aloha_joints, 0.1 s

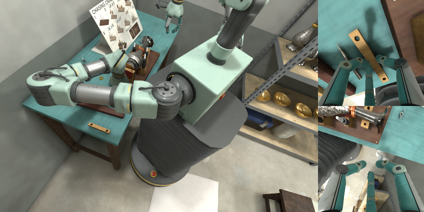R joints 125 52 -109 119 -102 107 -72, 404 -248 1030, 0 0 -100, 21 -98 0, 27, tips 0 -22 147, 18 11 147, -18 10 147. L joints 82 43 -99 135 -136 101 -2, 342 169 816, 0 0 -100, 45 -90 0, 13, tips 0 21 146, 6 -9 142, -6 -9 142. Torso joints 308. Base. Camera -83 478 1522, 27 -50 -83, -71 -68 18
[1.437, 0.756, -1.724, 2.358, -2.367, 1.769, -0.036, 0.09, 0.000, 0.021, 0.146, 0.006, -0.009, 0.142, -0.006, -0.009, 0.142, 2.173, 0.900, -1.894, 2.082, -1.773, 1.862, -1.262, 0.19, 0.000, -0.022, 0.147, 0.018, 0.011, 0.147, -0.018, 0.010, 0.147, 0.308, 0.000, 0.000, 0.000]

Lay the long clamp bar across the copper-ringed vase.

[1.474, 0.760, -1.701, 2.372, -2.325, 1.792, -0.043, 0.00, 0.000, -0.002, 0.134, -0.009, 0.005, 0.129, 0.009, 0.005, 0.129, 2.173, 0.901, -1.894, 2.083, -1.773, 1.862, -1.262, 0.19, 0.000, -0.022, 0.147, 0.018, 0.011, 0.147, -0.018, 0.010, 0.147, 0.308, 0.000, 0.000, 0.000]
